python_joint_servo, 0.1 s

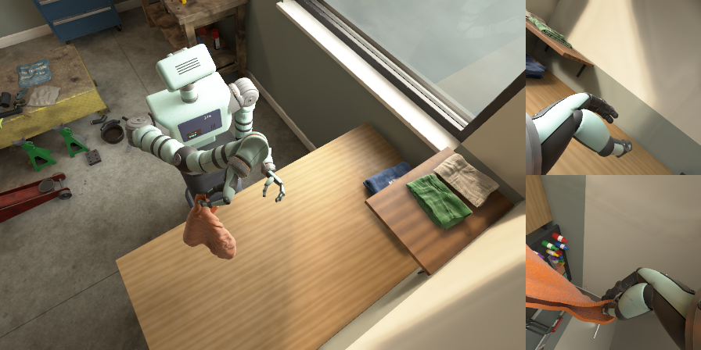R joints 112 6 -22 39 34 -164 55, 540 -142 647, -22 -92 -33, 95 -29 15, 0, tips 11 31 105, 21 42 105, 1 42 106. L joints 5 -6 -6 132 21 -57 91, 484 122 289, 65 -76 -11, -76 -65 0, 41, tips 12 -13 105, 18 -66 105, 4 -66 106. Torso joints 304. Base. Camera 869 -167 1342, -41 26 -88, 49 87 3
right.servo_j([1.960, 0.099, -0.391, 0.675, 0.586, -2.867, 0.961])
right.gripper.move(0.000)
right.move_thumb(0.011, 0.031, 0.105)
right.move_index(0.021, 0.042, 0.105)
right.move_middle(0.001, 0.042, 0.106)
left.servo_j([0.086, -0.107, -0.106, 2.295, 0.361, -0.987, 1.591])
left.gripper.move(0.041)
left.move_thumb(0.012, -0.013, 0.105)
left.move_index(0.018, -0.066, 0.105)
left.move_middle(0.004, -0.066, 0.106)
torso.move(0.304)
base.move(0.000, 0.000, 0.000)

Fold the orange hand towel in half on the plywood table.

right.servo_j([1.977, 0.097, -0.437, 0.602, 0.567, -2.850, 0.954])
right.gripper.move(0.001)
right.move_thumb(0.015, 0.054, 0.095)
right.move_index(0.016, 0.028, 0.099)
right.move_middle(0.004, 0.034, 0.101)
left.servo_j([0.085, -0.107, -0.106, 2.295, 0.361, -0.986, 1.591])
left.move_thumb(0.012, -0.012, 0.104)
left.move_middle(0.004, -0.066, 0.105)
